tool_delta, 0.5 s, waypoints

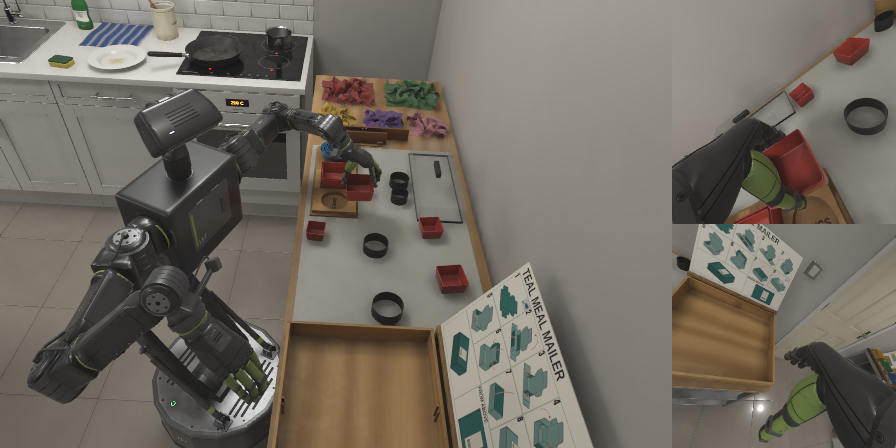R -149 832 467, 0 100 0, 90 0 -43, 96, tips 15 -12 123, 21 106 124, 4 106 125, -13 107 122, -28 104 102. L 123 995 1246, 1 100 -2, -100 1 -2, 86, tips 15 4 124, 21 -98 127, 4 -96 125, -12 -97 121, -28 -96 107. Base. Camera 1140, 3 69 72, 100 -5 0

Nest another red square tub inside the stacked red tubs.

R500499500500500500500 L385553507500499504485t500487502i499502501m501506500r500503500l500500500 B500500500
